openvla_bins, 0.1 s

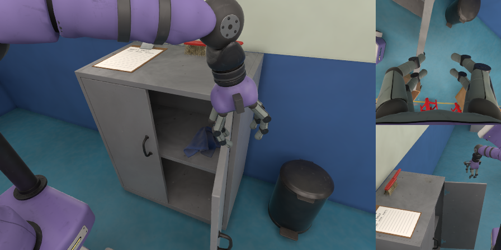R 124 19 487, 30 72 63, 95 -28 -13, 50, tips 18 -33 147, 18 33 147, -18 33 147, -18 -33 147. Camera 1258, -5 -79 -62

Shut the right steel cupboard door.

136 149 125 124 112 125 102 128 128 128 128 128 128 128 128 128 128 128 128
